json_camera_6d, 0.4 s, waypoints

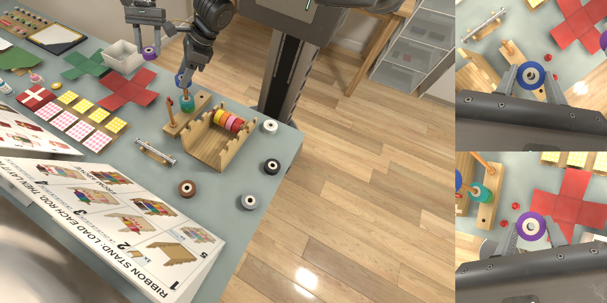R -255 -328 736, -8 86 51, -99 -10 2, 48. L -131 -218 665, -48 53 70, -17 -84 52, 46. Camera 1437, 3 -53 -84
{"right": {"position": [-0.255, -0.328, 0.736], "rotation": [-0.070, 0.503, -0.861, -0.995, -0.101, 0.022], "gripper": 0.048}, "left": {"position": [-0.131, -0.218, 0.665], "rotation": [-0.861, -0.135, -0.491, -0.167, -0.836, 0.523], "gripper": 0.046}}

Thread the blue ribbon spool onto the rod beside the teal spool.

{"right": {"position": [-0.255, -0.329, 0.736], "rotation": [-0.071, 0.503, -0.861, -0.995, -0.102, 0.022], "gripper": 0.038}, "left": {"position": [-0.131, -0.214, 0.672], "rotation": [-0.861, -0.135, -0.491, -0.167, -0.836, 0.523], "gripper": 0.038}}
